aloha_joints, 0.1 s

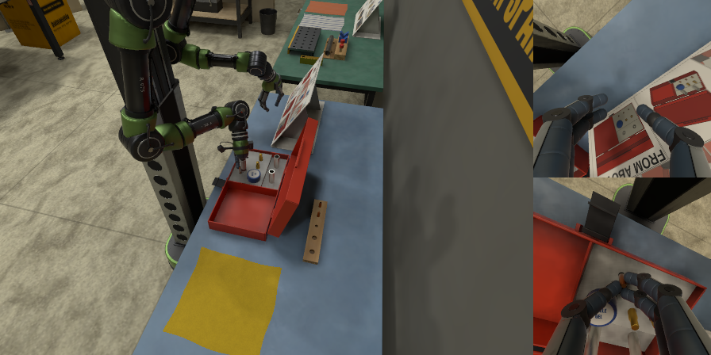R joints -53 -22 108 -32 -104 -67, 241 -84 69, -6 5 -100, -44 89 7, 0, tips 0 -9 146, 12 11 148, -12 5 145. L joints 6 -35 124 -28 -59 -132, 285 286 118, 0 0 -100, 71 71 0, 40, tips 0 29 145, 12 -28 147, -12 -28 147. Torso joints 835. Base. Camera 523 -903 947, -15 66 -74, 98 21 0
[0.101, -0.616, 2.157, -0.494, -1.021, -2.308, 0.31, 0.000, 0.029, 0.145, 0.012, -0.028, 0.147, -0.012, -0.028, 0.147, -0.926, -0.379, 1.891, -0.558, -1.807, -1.169, 0.00, 0.000, -0.009, 0.146, 0.012, 0.011, 0.148, -0.012, 0.005, 0.145, 0.835, 0.000, 0.000, 0.000]

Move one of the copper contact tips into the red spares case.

[0.101, -0.616, 2.157, -0.493, -1.021, -2.308, 0.32, 0.000, 0.029, 0.145, 0.012, -0.028, 0.147, -0.012, -0.028, 0.147, -0.925, -0.375, 1.865, -0.556, -1.788, -1.157, 0.00, 0.000, -0.006, 0.144, 0.012, 0.005, 0.145, -0.012, 0.005, 0.146, 0.835, 0.000, 0.000, 0.001]
